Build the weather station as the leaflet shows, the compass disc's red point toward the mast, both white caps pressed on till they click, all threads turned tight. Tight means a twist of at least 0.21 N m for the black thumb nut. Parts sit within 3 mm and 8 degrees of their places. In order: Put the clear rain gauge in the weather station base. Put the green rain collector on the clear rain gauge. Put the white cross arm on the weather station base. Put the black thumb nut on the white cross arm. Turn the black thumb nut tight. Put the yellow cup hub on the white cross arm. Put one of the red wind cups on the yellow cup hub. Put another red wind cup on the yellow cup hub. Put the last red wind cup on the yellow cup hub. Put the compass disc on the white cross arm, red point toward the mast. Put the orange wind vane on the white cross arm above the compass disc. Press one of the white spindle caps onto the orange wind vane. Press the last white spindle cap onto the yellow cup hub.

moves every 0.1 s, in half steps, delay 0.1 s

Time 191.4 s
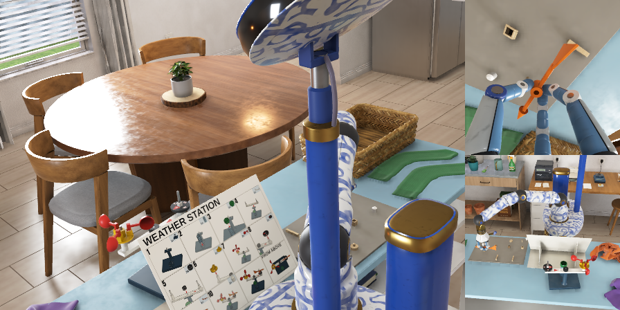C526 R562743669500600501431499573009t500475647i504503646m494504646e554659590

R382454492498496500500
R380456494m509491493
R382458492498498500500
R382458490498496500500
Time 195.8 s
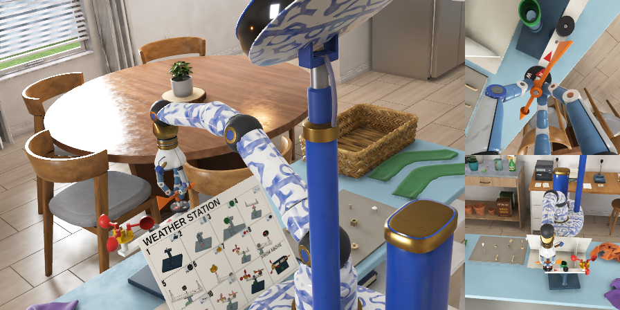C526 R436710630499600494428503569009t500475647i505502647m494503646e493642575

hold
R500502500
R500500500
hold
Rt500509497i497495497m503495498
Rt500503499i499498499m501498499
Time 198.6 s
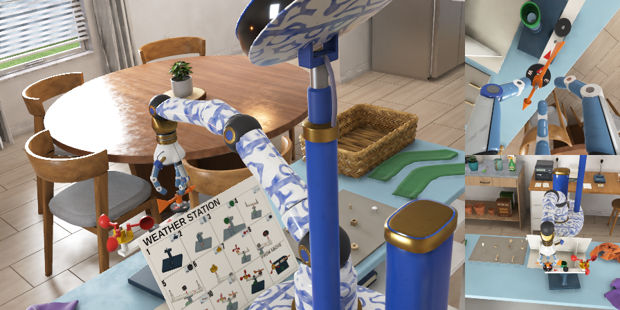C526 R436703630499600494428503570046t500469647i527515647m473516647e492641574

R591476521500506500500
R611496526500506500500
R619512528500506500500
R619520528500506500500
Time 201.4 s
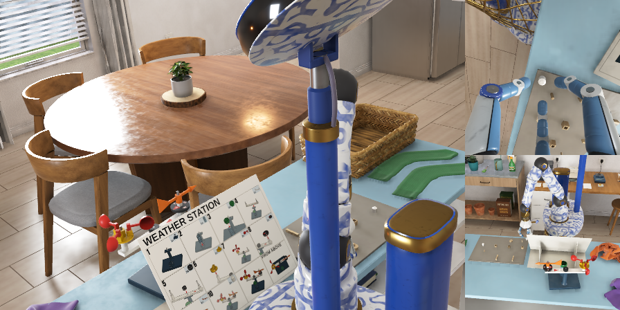C526 R549747585499600500449500586046t500469647i527515647m473516647e545610550

R500502500t500503500i497499500m503498500
R500514500t500505500i495498500m505497500
R500528500t500505500
R502532500500500498500t500505500i496498500m505497500
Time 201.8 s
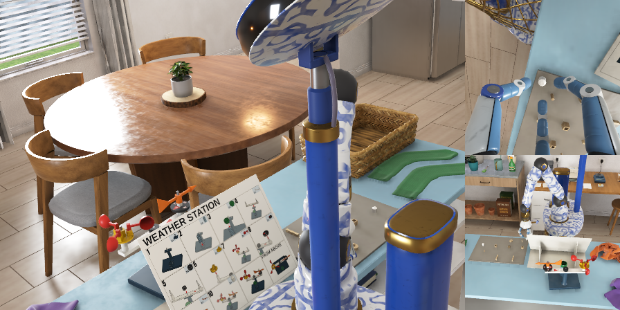C526 R549748584499600500449500586042t500471647i525515647m475515647e545611551

R502526498t500505500i496497500m505497500
R500520498t500501499i499499499m502499499
R500516500t500505498i494496497m507496497
Rt500502500i498499500m501499500
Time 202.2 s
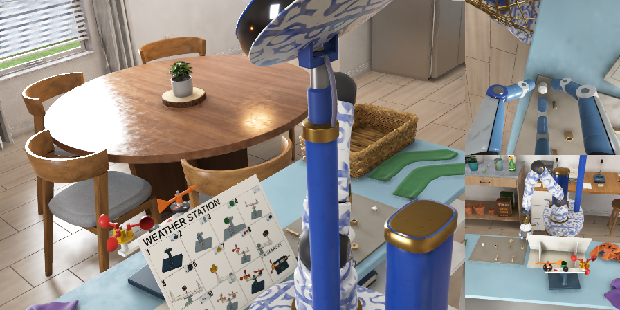C526 R549754584500600500449500586031t500477647i521512647m480512647e546615557

Rt500503500i497498500m504498499
R500500500t500506498i492496497m508495497
Rt500499501i500500501m499501501
Rt500498501
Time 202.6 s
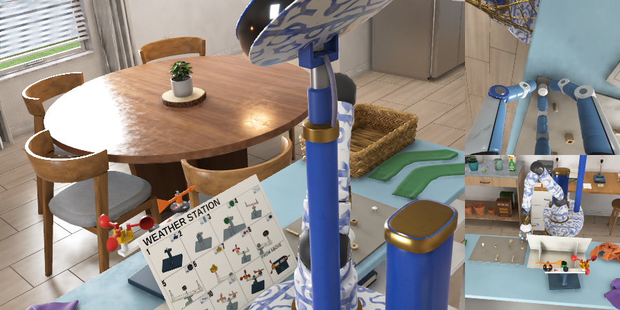C526 R549755584500600500449500586022t500481646i517509645m485509645e546615558

hold
Rt500504501i498499501m503498501
Rt500505500i496498500
Rt500505500
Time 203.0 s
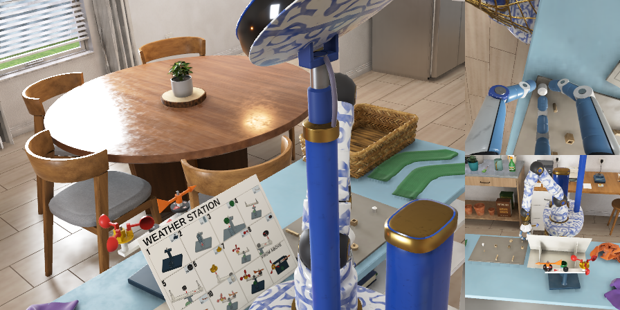C526 R549755584500600500449500586025t500480647i517510647m483510647e546615558

Rt500506500i495497500m505497500
Rt500505500m505497500
Rt500503500i496497500m505497500
Rt500503498i496498498m504497497
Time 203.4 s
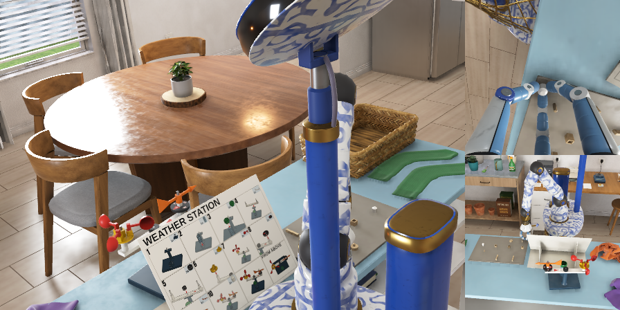C526 R549755584500600500449500586013t500486647i513508647m488507648e546615558

Rt500506496i492495495m508495494
hold
Ri493496496m507496496
Rm506497497
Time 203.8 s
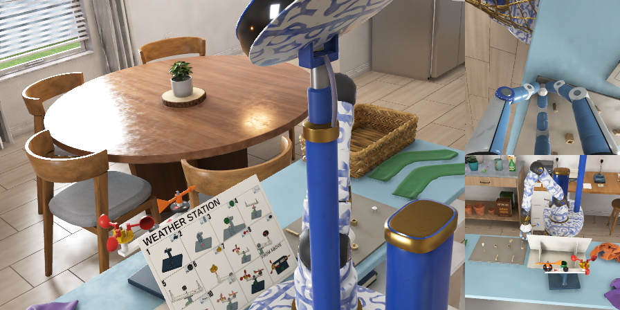C526 R549755584500600500449500586011t500486646i512507647m489506646e546615558

hold
hold
R500486500
R498468500
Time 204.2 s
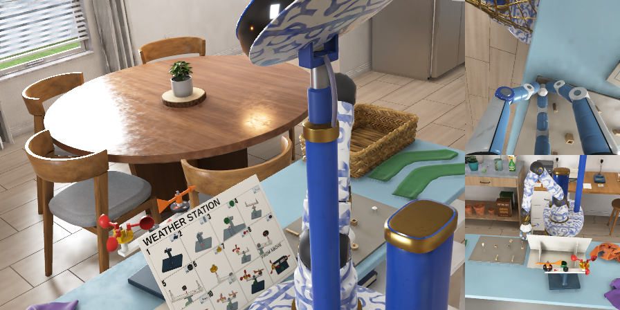C526 R549755584500600500449500586011t500486646i512507647m489506646e546615558

R496442502
R494418508500500502500
R487400521
R480392537
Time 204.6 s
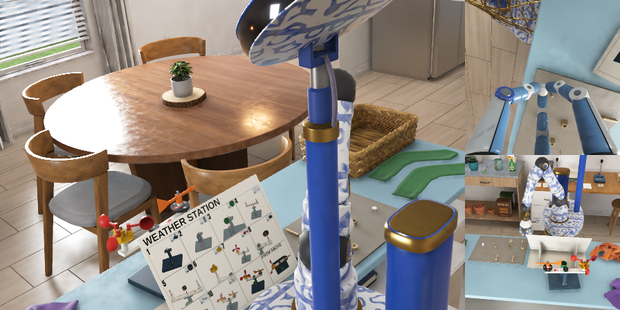C526 R548743585500600500449499586011t500486646i512507647m489506646e543608546

R467398556
R456414574
R449434589
R445452599e505516548
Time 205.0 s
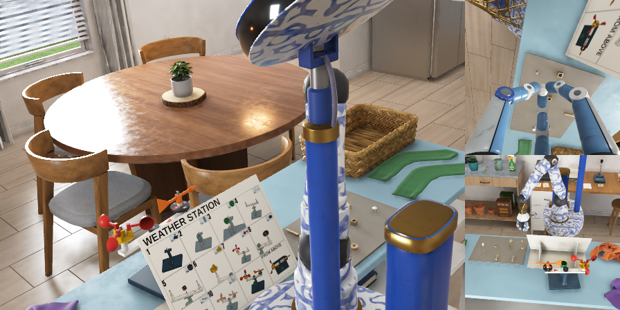C526 R541721597500600500449500586011t500486646i512507647m489506646e537604536

R438466605
R438478607t500505498i494495496
R432482605500500500500
R425482598
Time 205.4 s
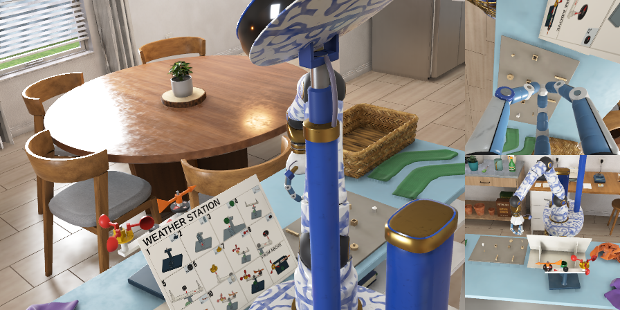C526 R530713616500600499449500586011t500486646i512507647m489506646e537609549

R413480586
R402478573
R389478552
R384478532
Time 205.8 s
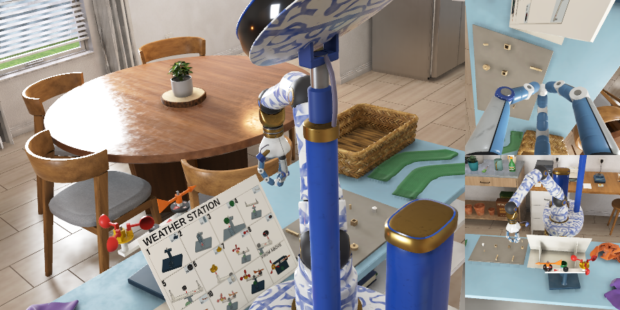C526 R509708637499600498449501586011t500486646i512507646m489506646e531618564

R379478512
R378480494500500502500
R379480480
R379482472
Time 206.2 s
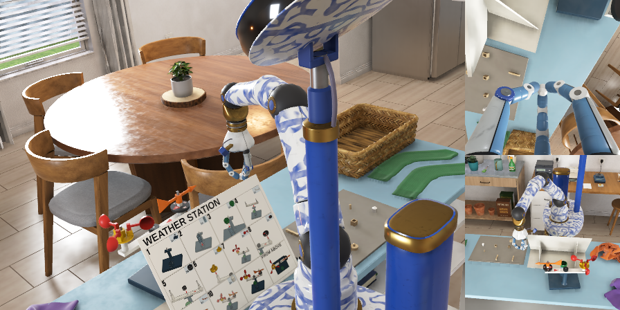C526 R483703640499600498449501586011t500486646i512507646m489506646e519624570

R380482468
R380484468
R385488470
R395494472
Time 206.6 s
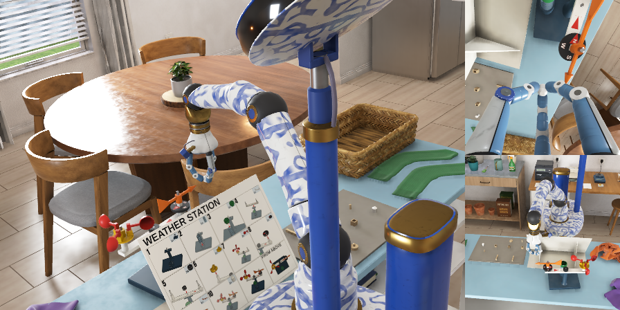C526 R457700633499600498449501586011t500486646i512507646m489506646e506628570

R423502480
R451508487
R478506495
hold
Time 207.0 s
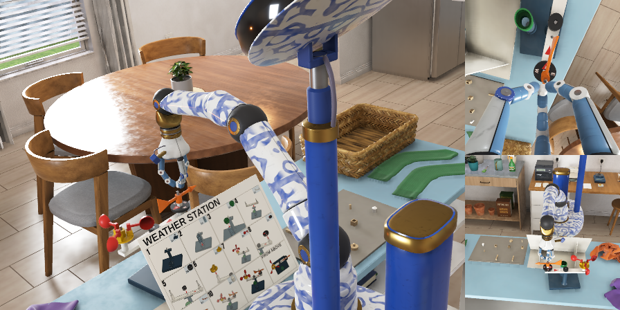C526 R439700629499600498449501586011t500486646i512507646m489506646e495634570

hold
hold
hold
R500508500498498498500
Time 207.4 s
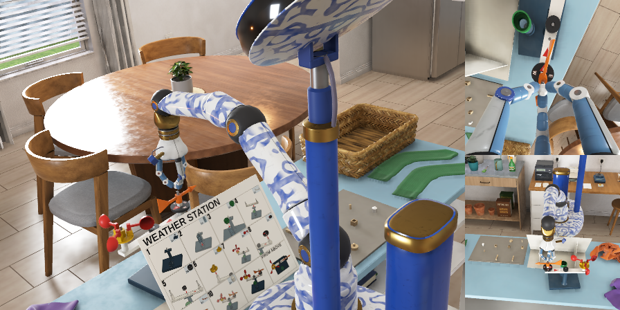C526 R438700628498600498449501586011t500486646i512507646m489506646e495634570

R500516500494498498500
R498516500496500498500
R500510502
R502508500
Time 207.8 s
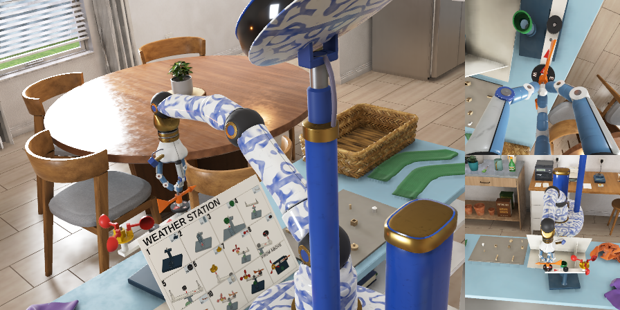C526 R438703628500600495449504586011t500486646i512507646m489506646e494637571

R502508500
R500504500
Rm505496498
hold
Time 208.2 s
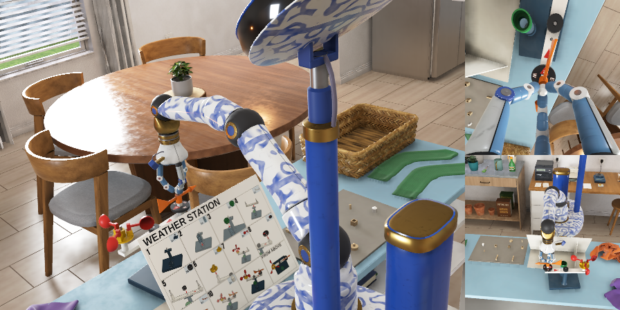C526 R438704628500600496449504586011t500486646i512507646m489506646e494637571

R500500500
Rt500508496i491494495m508495495
R500506500t500515492i483489489m517490489
R500510500498500498500t500523486i474485480m526485480
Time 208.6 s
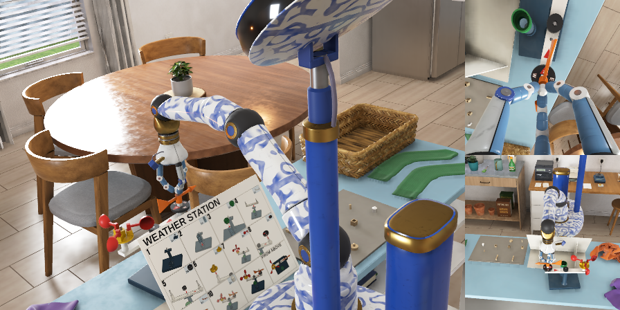C526 R438704628500600496449504586011t500486646i512507646m489506647e494637571

R500514500t500523486i473484480m526485480
R500514500
R500510500m526487481
R500512500i475483480
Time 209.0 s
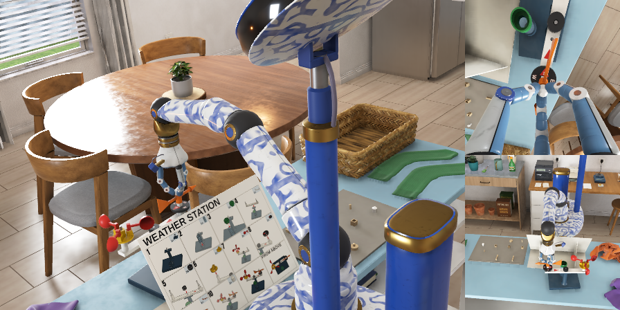C526 R438706628501600495449505586008t500488645i511507645m489504645e493638572

R500512500
hold
hold
R498504500m526489482
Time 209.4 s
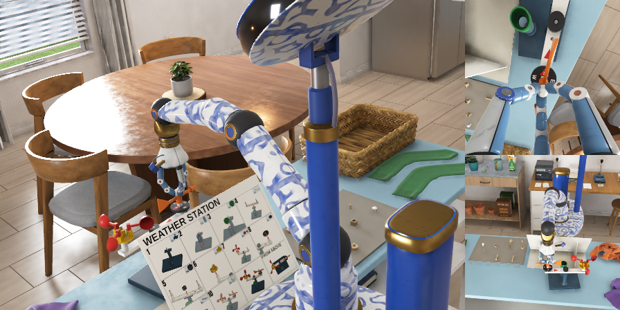C526 R439707628501600495449504586008t500488645i511507645m490504645e493638572

R498496500
R500494500
R500494500
hold
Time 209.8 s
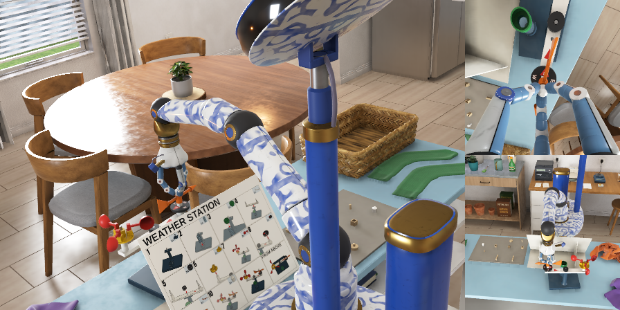C526 R438707628501600495449505586008t500488645i511507645m489504645e493638572

Ri475482480m527489481
hold
hold
Rt500512493i485489490m516494491
Rt500501499i498499499m502499499
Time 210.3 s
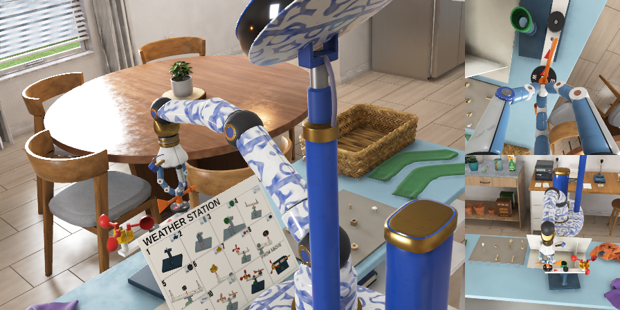C526 R438706629501600495449505586009t500488645i511507645m490504645e493638572

Rt500499500i501500500m499500500
R500496498t500499500i501501500m499500500
Rt500499499i501501499m499501499
Rt500498499i502501499m499501499
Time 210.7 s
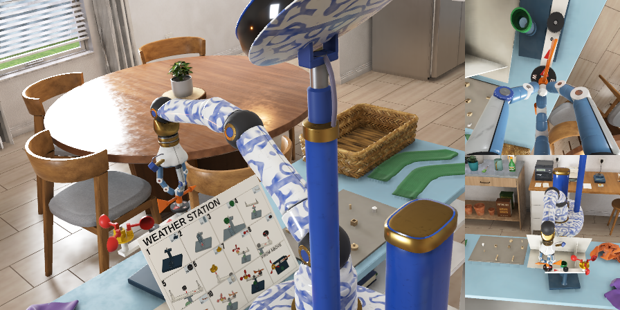C526 R438706628501600495449505586014t500485646i513508646m487506646e493638572

Rt500497499i503501499m498502499
Rt500498500
Ri501500500
Rt500499501i501500501m498502501
Rt500498501i501500501m498502501
